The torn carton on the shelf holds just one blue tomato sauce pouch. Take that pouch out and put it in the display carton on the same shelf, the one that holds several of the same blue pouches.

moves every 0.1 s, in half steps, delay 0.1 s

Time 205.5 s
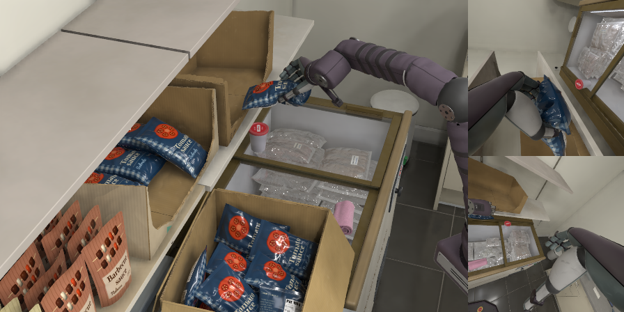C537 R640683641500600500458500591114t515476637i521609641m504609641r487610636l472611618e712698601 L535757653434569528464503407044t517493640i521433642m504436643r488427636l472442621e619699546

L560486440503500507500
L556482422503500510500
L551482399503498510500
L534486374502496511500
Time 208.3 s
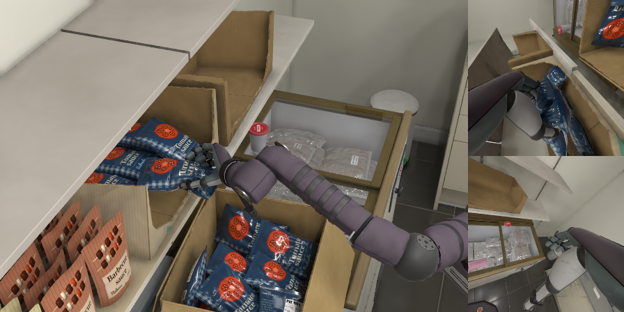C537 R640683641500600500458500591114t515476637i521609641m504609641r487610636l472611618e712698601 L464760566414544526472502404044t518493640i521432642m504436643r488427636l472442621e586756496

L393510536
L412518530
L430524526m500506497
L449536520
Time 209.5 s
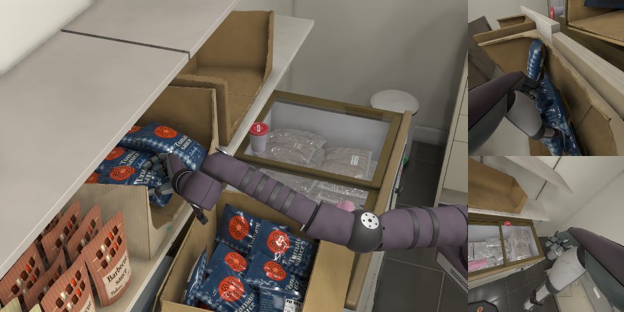C537 R640683641500600500458500591114t515476637i521609641m504609641r487610636l472611618e712698601 L441774574414544526472501404044t517493640i521432642m504436642r488427636l472442621e569765522

hold
L506496499
hold
hold
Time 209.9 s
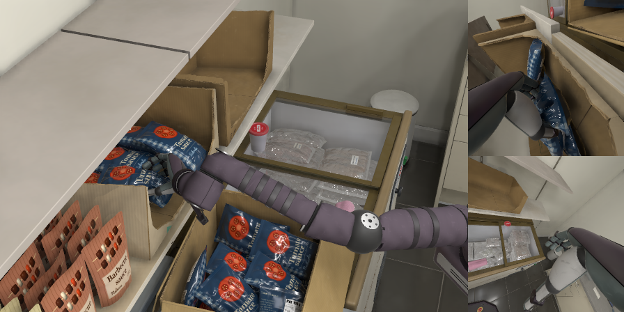C537 R640683641500600500458500591114t515476637i521609641m504609641r487610636l472611618e712698601 L441774574414544526472501404044t517493640i521432642m504436642r488427636l472442621e569765522

L503496500
Lt498491499i500505498
Lt498502501i500493500m499492500r500490500l499486503
L503498500t497523499i500467498m499471499r500475499l498460502
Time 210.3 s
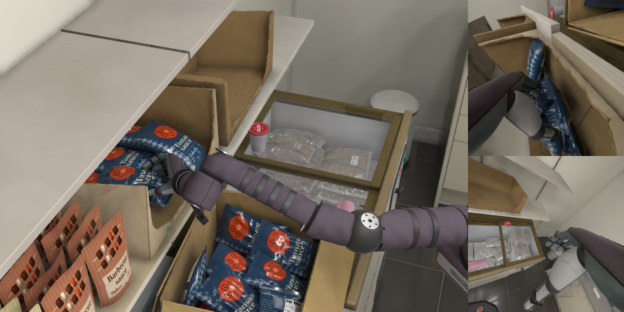C537 R640683641500600500458500591114t515476637i521609641m504609641r487610636l472611618e712698601 L441774574414544526472502404044t517493640i521432642m504436642r488427636l472442621e569765522

Lt498538493i500452493m500451493r500458494l499446494
Lt497535489i499461492m501452488r500460491l499451485
Lt496529485i500475491m501470491
Lt497513491m500488495
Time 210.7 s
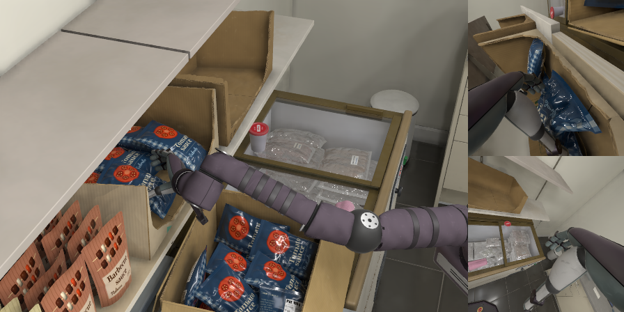C537 R640683641500600500458500591114t515476637i521609641m504609641r487610636l472611618e712698601 L441774574414544526472502404114t513536631i521382634m504379633r488379629l470379611e569765522

Lt502503498l500496497
L506496499t501498501
L510484497t504497501
L516468494t501499500
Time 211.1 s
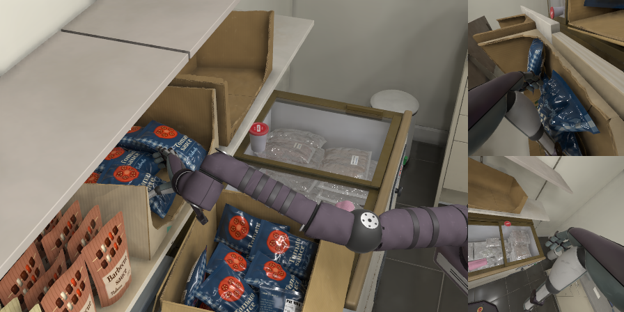C537 R640683641500600500458500591114t515476637i521609641m504609641r487610636l472611618e712698601 L441774574414544526472502404114t513539629i521377632m504377632r488376628l470375609e569765522

L524446490
L533430489
L546418484
L560418479
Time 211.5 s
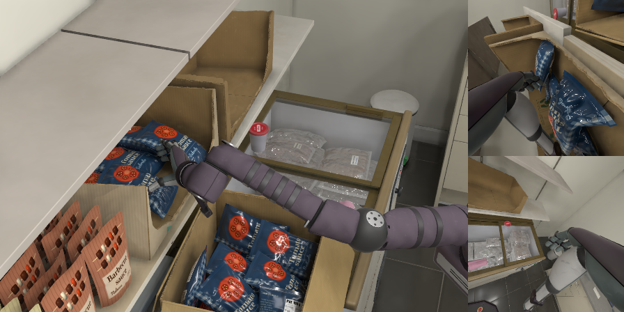C537 R640683641500600500458500591114t515476637i521609641m504609641r487610636l472611618e712698601 L445764572414544526472501404114t515539629i521376632m504377632r488376628l470375609e572760518

L578424470
L596436466
L610448461
L618456459
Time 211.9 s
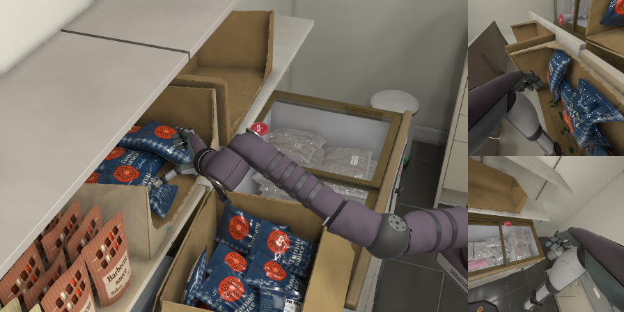C537 R640683641500600500458500591114t515476637i521609641m504609641r487610636l472611618e712698601 L457754568414543525473501404114t515539629i521376632m504377632r488376628l470375609e579755507

L624462458
L625466457
L621466459
L612468460
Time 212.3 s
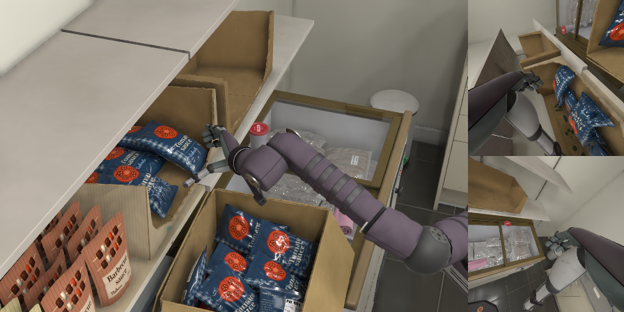C537 R640683641500600500458500591114t515476637i521609641m504609641r487610636l472611618e712698601 L479747560414543525473501404114t515539629i521376632m504377632r488376628l470375609e599748487

R503500500 L599472465
L584476469
L565480478
L549484483
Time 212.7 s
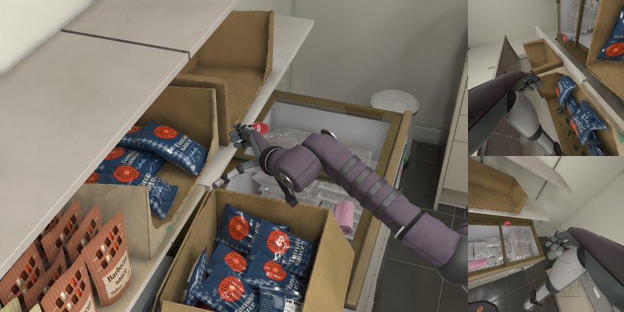C537 R640683640500600500458500591114t515476637i521609641m504609641r487610636l472611618e712698601 L492744555414543525472501404114t515539629i521376632m504377632r488376628l470375609e610746481

L531490491
hold
hold
hold
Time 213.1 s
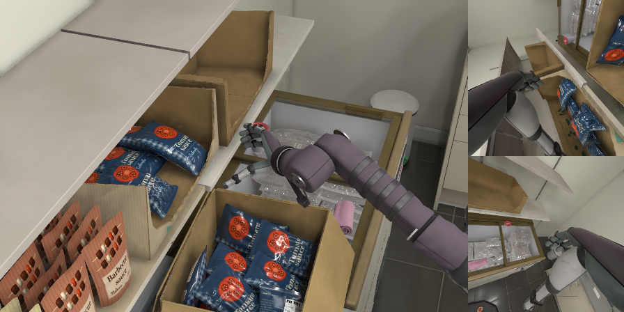C537 R640683640500600500458500591114t515476637i521609641m504609641r487610636l472611618e712698601 L497742554414544526472502404114t515539629i521376632m504377632r488376628l470375609e615746478

hold
hold
hold
L502498501
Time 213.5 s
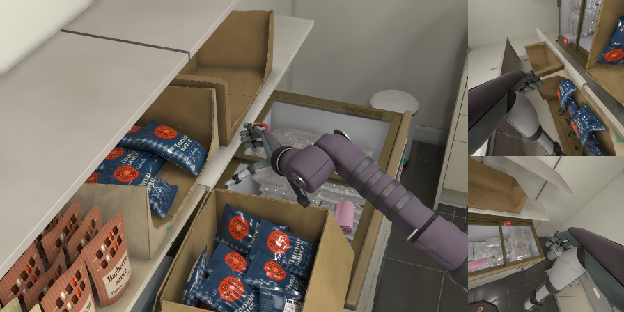C537 R640683640500600500458500591114t515476637i521609641m504609641r487610636l472611618e712698601 L497742553414544526472502404114t515539629i521376632m504377632r488376628l470375609e615746478

hold
hold
hold
hold
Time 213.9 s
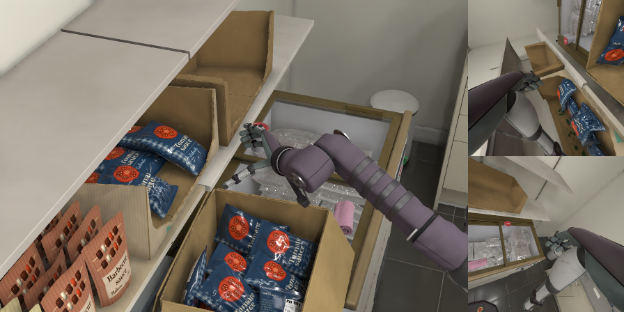C537 R640683640500600500458500591114t515476637i521609641m504609641r487610636l472611618e712698601 L497742554414544526472502404114t515539629i521376632m504377632r488376628l470375609e615746478

done
